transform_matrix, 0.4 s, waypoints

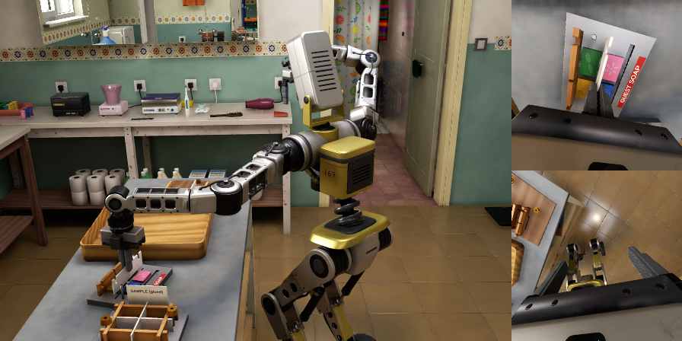R 356 -190 364, 0 0 -100, 0 -100 0, 110. L 122 732 73, 0 0 -100, -84 -54 0, 2. Base. Camera -1089 1286 831, 71 -61 -35, -66 -75 -3
right matrix: 1.000 -0.001 0.000 0.356 -0.001 -1.000 0.000 -0.190 0.000 0.000 -1.000 0.364; gripper: 0.110
left matrix: 0.541 -0.841 0.002 0.122 -0.841 -0.541 -0.004 0.732 0.004 0.001 -1.000 0.073; gripper: 0.002
base: 0.000 0.000 0.000

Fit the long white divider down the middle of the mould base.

left matrix: 0.533 -0.846 0.002 0.122 -0.846 -0.533 -0.004 0.731 0.004 0.001 -1.000 0.058; gripper: 0.000
